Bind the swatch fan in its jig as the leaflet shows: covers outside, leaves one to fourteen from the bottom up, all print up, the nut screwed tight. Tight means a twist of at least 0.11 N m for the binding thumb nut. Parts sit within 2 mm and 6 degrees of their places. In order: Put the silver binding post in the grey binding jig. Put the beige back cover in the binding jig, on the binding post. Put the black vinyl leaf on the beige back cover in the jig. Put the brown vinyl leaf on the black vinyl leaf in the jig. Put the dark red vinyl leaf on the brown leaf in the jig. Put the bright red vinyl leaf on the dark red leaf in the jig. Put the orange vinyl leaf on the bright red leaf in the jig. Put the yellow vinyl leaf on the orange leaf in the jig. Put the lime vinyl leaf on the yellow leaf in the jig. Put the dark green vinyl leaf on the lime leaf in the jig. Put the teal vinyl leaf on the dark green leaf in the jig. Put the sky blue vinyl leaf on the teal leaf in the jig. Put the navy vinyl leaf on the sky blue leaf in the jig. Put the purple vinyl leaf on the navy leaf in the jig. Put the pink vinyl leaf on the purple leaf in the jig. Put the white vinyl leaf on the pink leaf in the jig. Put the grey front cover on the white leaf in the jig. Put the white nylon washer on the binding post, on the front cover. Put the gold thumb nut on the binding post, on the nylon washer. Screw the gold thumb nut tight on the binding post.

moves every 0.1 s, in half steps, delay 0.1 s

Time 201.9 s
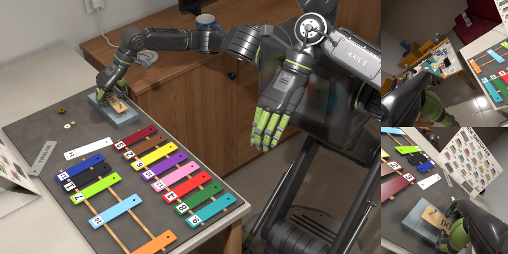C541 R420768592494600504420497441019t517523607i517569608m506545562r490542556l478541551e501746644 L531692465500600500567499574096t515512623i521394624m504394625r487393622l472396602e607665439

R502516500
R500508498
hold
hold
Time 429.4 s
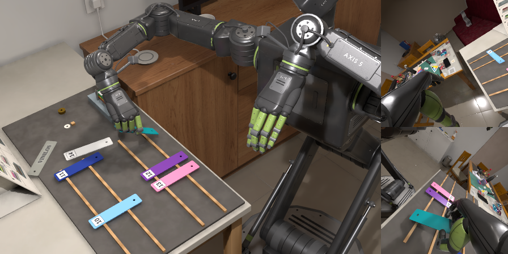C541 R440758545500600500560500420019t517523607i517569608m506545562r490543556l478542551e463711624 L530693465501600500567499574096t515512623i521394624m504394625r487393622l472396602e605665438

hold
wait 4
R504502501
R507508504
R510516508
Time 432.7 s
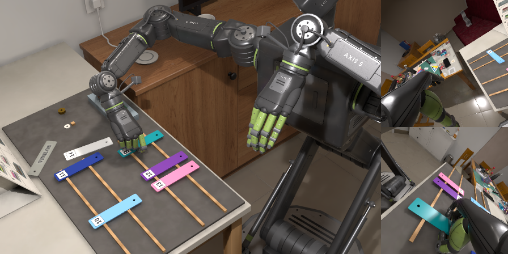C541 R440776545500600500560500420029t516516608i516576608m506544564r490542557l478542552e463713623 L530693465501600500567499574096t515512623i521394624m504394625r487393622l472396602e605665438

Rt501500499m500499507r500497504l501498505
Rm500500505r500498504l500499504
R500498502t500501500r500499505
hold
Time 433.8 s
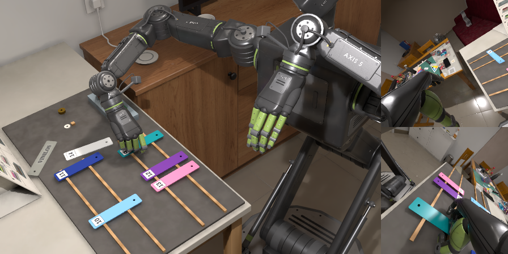C541 R440776546500600500560500420030t516516607i516578607m506543574r490540566l479539560e463713623 L530693465501600500567499574096t515512623i521394624m504394625r487393622l472396602e605665438

R505482503
R510478506
R516478513
R520478515
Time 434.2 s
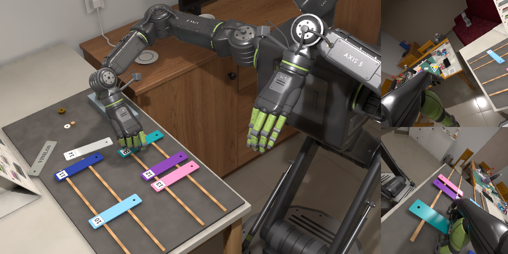C541 R441772547500600500560500420030t516516607i516578607m506543574r490540566l479539560e464712626 L530693465501600500567499574096t515512623i521394624m504394625r487393622l472396602e605665438

R523480517
R523482517500502500500
R518486514
R512490507
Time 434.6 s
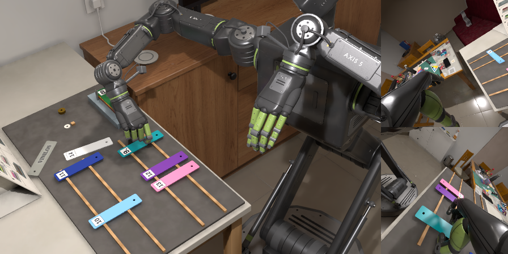C541 R445768550500600500559500419030t516516607i516578607m506543574r490540566l479539560e468710630 L530693465501600500567499574096t515512623i521394624m504394625r487393622l472396602e605665438

R507494502
hold
hold
hold
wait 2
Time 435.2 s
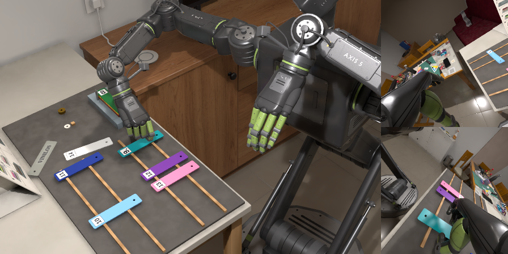C541 R446768551500600500559500419030t516516607i516578607m506543574r490540566l479539560e468710631 L530693465501600500567499574096t515512623i521394624m504394625r487393622l472396602e605665438

R504508499
R504520499502500500500
R504530499
R504530499
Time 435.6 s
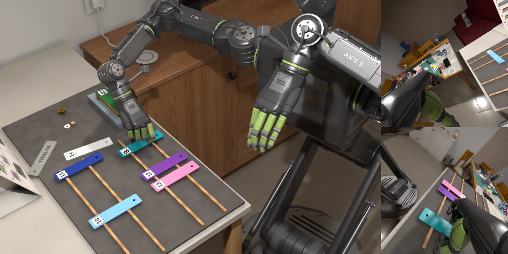C541 R446772551500600500559500419030t516516607i516578607m506543574r490540566l479539560e467711630 L530693465500600500567499574096t515512623i521394624m504394625r487393622l472396602e605665438

R504524499
R504514499
hold
R502500501
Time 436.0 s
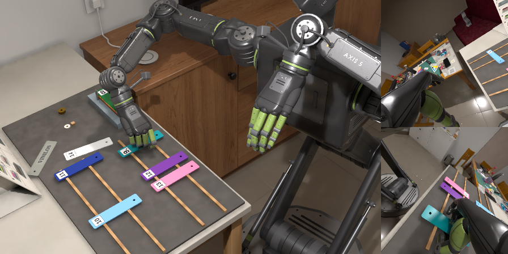C541 R447776551500600501559500419030t516516607i516578607m506543574r490540566l479539560e467711629 L530693465501600500567499574096t515512623i521394624m504394625r487393622l472396602e605665438

hold
hold
Rt501503499i501495500
Rt501504499
Rt501506499
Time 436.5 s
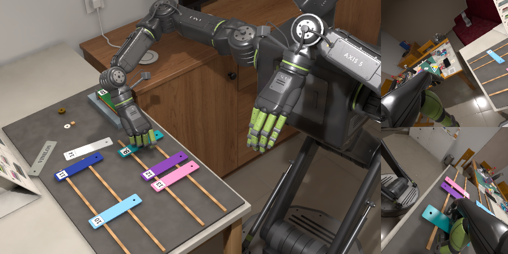C541 R447776551500600500559500419026t516518607i517575607m506543574r490540566l479539560e467711629 L530693465501600500567499574096t515512623i521394624m504394625r487393622l472396602e605665438

Ri500495500
Ri500495500
Rt500502500
Ri500495500
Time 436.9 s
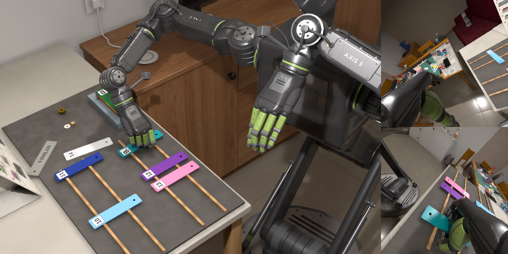C541 R447776551500600500559500419019t517522606i517570607m506543574r490540566l479539560e467711629 L530693465501600500567499574096t515512623i521394624m504394625r487393622l472396602e605665438

Rt500497500i500499500
Rt500500499i501498499m500500499r500500499l500500499
Rt500502499i500498499m500500497r500500497l500500497
Rt500504500i500496499
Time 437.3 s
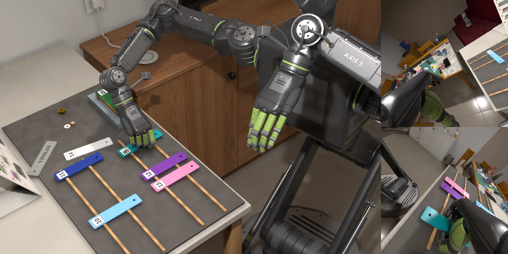C541 R447776551500600500559500419019t517521606i517568607m506543573r490540565l479539558e467711629 L530693465501600500567499574096t515512623i521394624m504394625r487393622l472396602e605665438

Rt500504500i500495499m500500497r500500497
Rt500504499m500500497r500500497l501501498
Ri501493498m500500497l501501498
Rt500505498m500500497r500500497l501501498
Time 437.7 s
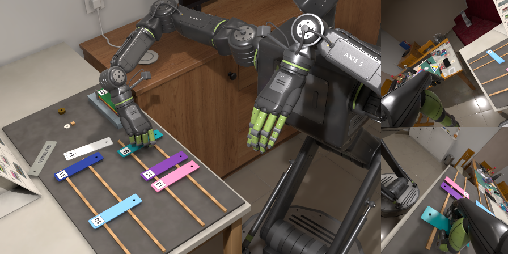C541 R447776551500600500559500419019t517522607i517569608m506543569r490540562l479540556e467711630 L530693465500600500567499574096t515512623i521394624m504394625r487393622l472396602e605665438

Rm500500497r500500497l500500498
hold
Rm500500497r500501497l500500498
hold
R502498500
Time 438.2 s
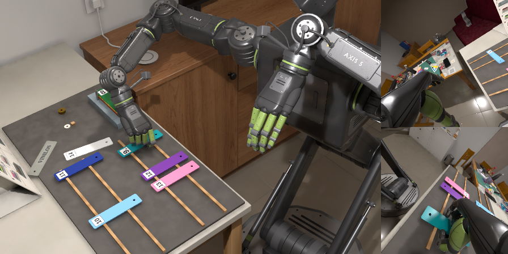C541 R447776551500600500559500419019t517523607i517569608m506543566r490540558l479540553e467711630 L530693465500600500567499574096t515512623i521394624m504394625r487393622l472396602e605665438

R502494500m500501498r500501499l500501499
R502484500
R499462504500506500500
R494442510500514500500i501492497m500501500r499501499l500501499
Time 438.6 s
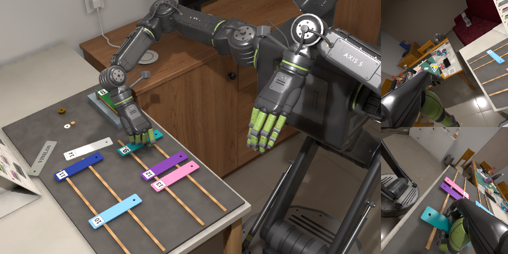C541 R447774551500600501559500419019t517523607i517569608m506544563r490542557l478541552e468710631 L530693465501600500567499574096t515512623i521394624m504394625r487393622l472396602e605665438

R488426519498522500500
R485422529500530500500e532492535
R482434533500536500500e531498533
R479454532500536500500
